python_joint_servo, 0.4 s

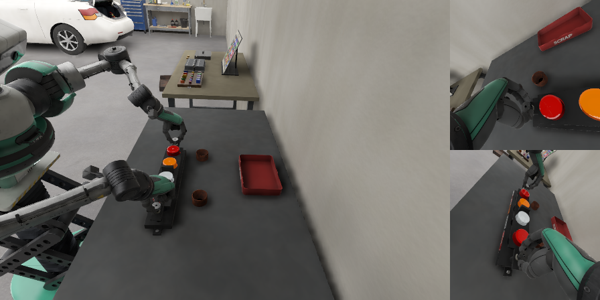R joints 109 59 -98 98 117 -59 -40, 530 -175 85, 0 -1 -100, 32 95 -1, 16, tips 14 32 123, 24 63 125, 6 62 124, -10 40 63, -21 39 57. L joints 118 49 -106 116 62 -84 94, 530 169 86, -1 1 -100, -91 -42 1, 16, tips 18 -31 124, 23 -61 124, 5 -62 125, -10 -40 63, -21 -39 57. Torso joints 198. Base. Camera 690 -605 596, 5 81 -58, 100 -2 5
right.servo_j([1.907, 1.030, -1.714, 1.705, 2.036, -1.028, -0.694])
right.gripper.move(0.016)
right.move_thumb(0.014, 0.032, 0.123)
right.move_index(0.024, 0.063, 0.125)
right.move_middle(0.006, 0.062, 0.124)
right.move_ring(-0.010, 0.040, 0.063)
right.move_little(-0.021, 0.039, 0.057)
left.servo_j([2.057, 0.854, -1.849, 2.030, 1.087, -1.474, 1.643])
left.gripper.move(0.016)
left.move_thumb(0.018, -0.031, 0.124)
left.move_index(0.023, -0.061, 0.124)
left.move_middle(0.005, -0.062, 0.125)
left.move_ring(-0.010, -0.040, 0.063)
left.move_little(-0.021, -0.039, 0.057)
torso.move(0.198)
base.move(0.000, 0.000, 0.000)

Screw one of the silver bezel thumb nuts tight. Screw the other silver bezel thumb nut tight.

right.servo_j([2.048, 1.106, -1.862, 2.013, 1.370, -0.901, 0.517])
right.gripper.move(0.001)
right.move_thumb(0.018, 0.056, 0.114)
right.move_index(0.022, 0.049, 0.120)
right.move_middle(0.005, 0.052, 0.119)
right.move_ring(-0.010, 0.040, 0.059)
right.move_little(-0.021, 0.039, 0.055)
left.servo_j([2.011, 1.082, -1.810, 2.035, 1.263, -1.002, 0.738])
left.gripper.move(0.001)
left.move_thumb(0.016, -0.056, 0.114)
left.move_index(0.021, -0.051, 0.120)
left.move_middle(0.006, -0.050, 0.119)
left.move_ring(-0.010, -0.040, 0.058)
left.move_little(-0.021, -0.040, 0.054)
torso.move(0.200)
